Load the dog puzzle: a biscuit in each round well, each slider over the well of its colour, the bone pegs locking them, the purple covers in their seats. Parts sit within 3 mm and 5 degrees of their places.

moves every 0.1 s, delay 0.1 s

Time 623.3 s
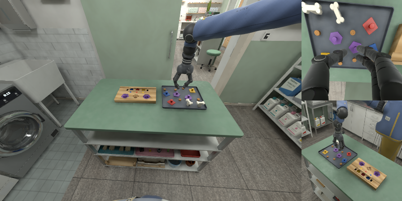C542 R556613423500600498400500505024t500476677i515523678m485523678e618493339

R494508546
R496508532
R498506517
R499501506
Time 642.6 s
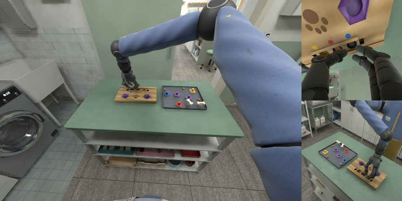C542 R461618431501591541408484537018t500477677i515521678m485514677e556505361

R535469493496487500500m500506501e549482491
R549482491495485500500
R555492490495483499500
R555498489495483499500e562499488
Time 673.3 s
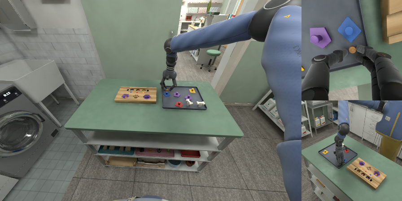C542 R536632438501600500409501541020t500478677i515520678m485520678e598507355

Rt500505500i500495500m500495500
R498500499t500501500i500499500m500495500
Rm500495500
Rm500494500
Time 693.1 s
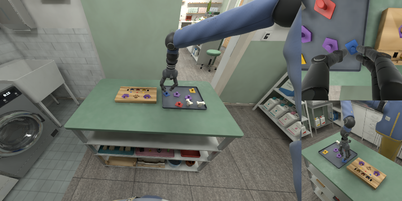C542 R533623423500600500400500509024t500476677i515523678m485523678e604495348

R498498499
hold
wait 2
R498506499
R497514499e495509506
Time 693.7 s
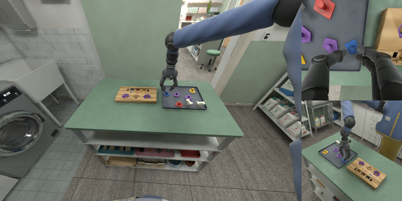C542 R533623423500600500400500509024t500476677i515523678m485523678e604496348

R498516500
R499512500
R499506499
hold
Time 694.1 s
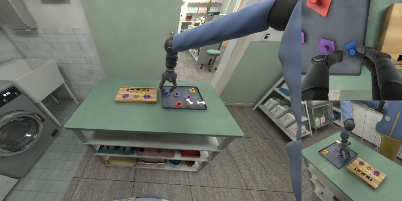C542 R533629423500600500400500509024t500476677i515523678m485523678e603498349

hold
hold
hold
Rt500504500i500496500m500495500
Rt500505500i500495500m500494500
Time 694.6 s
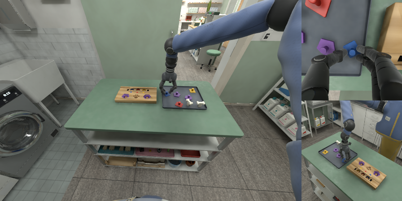C542 R532629423500600500400500509023t500477677i515522678m485522678e603498350

Rt500505500i500495500m500494500
Rt500505500i500495500m500494500
Rt500505500i500495500m500494500
Rt500505500i500495500m500494500
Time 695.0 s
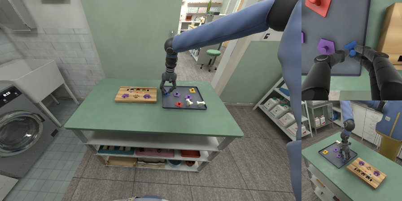C542 R532629423500600500400500509010t500483677i515516678m485515679e603498350

Rt500499500i500500499m500494500
Rt500503499i500497499m500498499
Rt500507497i500495498m500497498
Rt500508497
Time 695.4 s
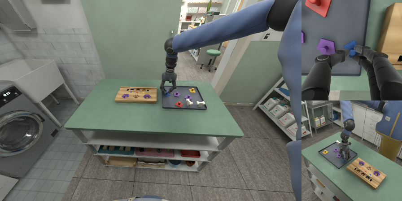C542 R532629423500600500400500509008t500483677i515515678m485512678e603498350

Rm500497498
Ri500494498m500496498
hold
Rt500507497
hold
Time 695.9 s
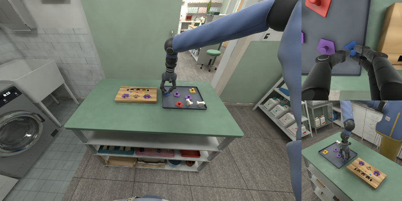C542 R532629423500600500400500509007t500484676i515515678m485512678e603498350

R499497499
R499490499i500493498
R499480499500498500500m500496499
R499471499500487499500
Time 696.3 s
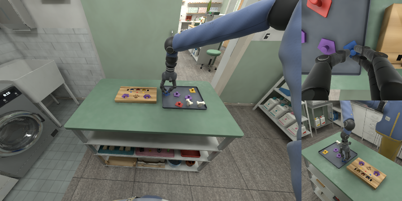C542 R532625423499600500400499508006t500485676i515515678m485512678e603496348

R497467499500475499500t500508497e495485495
R492466501500467500500i500492497m500495498e493487497
R488470504500465500500t500509497
R480480508500465499500
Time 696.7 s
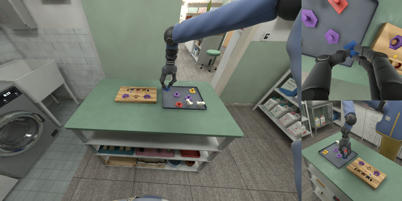C542 R530613424499600500406500466006t500485676i515515678m485512678e600489346

R474491511500464499500
R475508509500464500500e474507512
R481518507500467500500e485518514
R490523504501477500500
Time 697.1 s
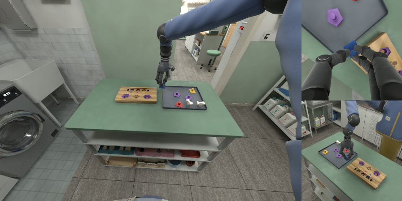C542 R522615428500600499434500425006t500485676i515515678m485512678e590490350

R495519501501489500500
R498511499
hold
hold
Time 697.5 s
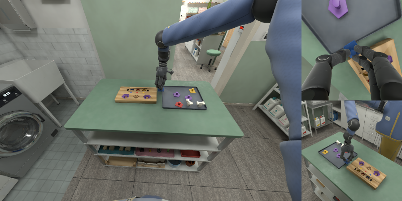C542 R520621428500600500441500419006t500485676i515515678m485512678e589493352

hold
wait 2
R499499499500499500500
hold
R499498498500500500500
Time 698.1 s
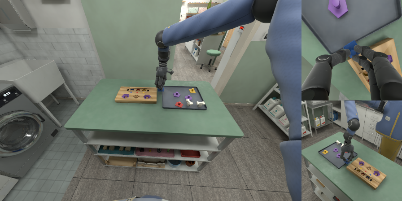C542 R520621428500600500442500419006t500485676i515515678m485512678e589493352

hold
R499499499
R498503501498502501500
R497507502497504502500
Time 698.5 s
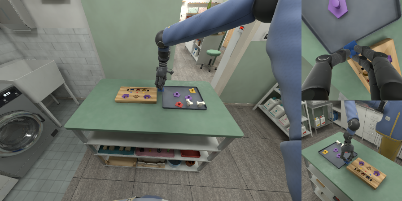C542 R520621428500600500442500419006t500485676i515515678m485512678e589494352

R496507501
R495503500499501501500
R493499499
R491498499
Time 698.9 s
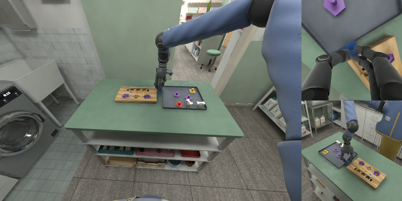C542 R518623429497600497439496421006t500485676i515515678m485512678e588496353

R488499499
R485500500i500491497m500496499
R483501500
R483501500
